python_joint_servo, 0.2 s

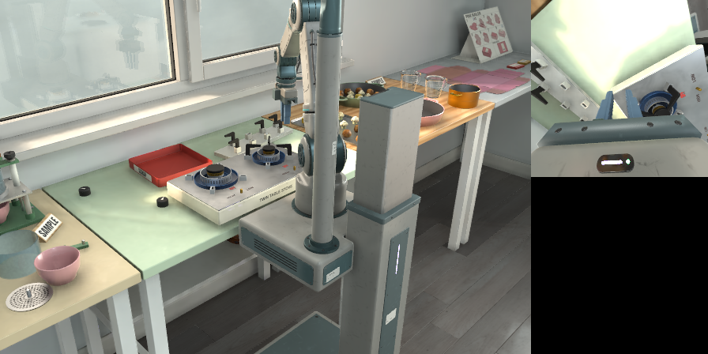R joints 33 18 1 110 1 53 -97, 439 -240 152, 0 2 -100, -90 44 1, 22. Torso joints 482. Base. Camera -801 1013 795, 66 -61 -44, -69 -73 -1
arm.servo_j([0.581, 0.314, 0.010, 1.923, 0.017, 0.918, -1.699])
arm.gripper.move(0.022)
torso.move(0.482)
base.move(0.000, 0.000, 0.000)

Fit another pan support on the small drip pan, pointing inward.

arm.servo_j([0.608, 0.446, 0.034, 1.734, -0.008, 0.969, -1.834])
